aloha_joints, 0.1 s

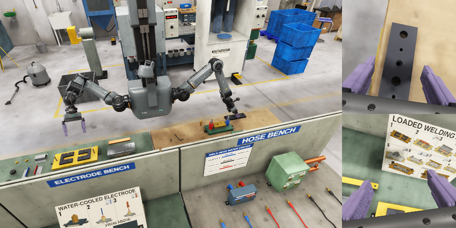R joints 60 135 -30 127 -64 31 -92, 301 -520 1234, 59 -1 -81, 34 -90 26, 94. L joints 14 129 -96 112 -7 -17 -6, 29 778 896, 0 55 -84, 100 0 0, 80. Torso joints 379. Base. Camera 1314 -128 2072, -77 17 -62, 24 97 -3
[0.248, 2.253, -1.673, 1.952, -0.114, -0.295, -0.113, 0.85, 1.047, 2.359, -0.532, 2.223, -1.114, 0.548, -1.610, 1.00, 0.379, 0.000, 0.000, 0.000]

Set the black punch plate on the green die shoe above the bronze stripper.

[0.249, 2.242, -1.676, 1.948, -0.111, -0.303, -0.113, 0.85, 1.047, 2.360, -0.531, 2.223, -1.115, 0.549, -1.610, 1.00, 0.379, 0.000, 0.000, 0.000]
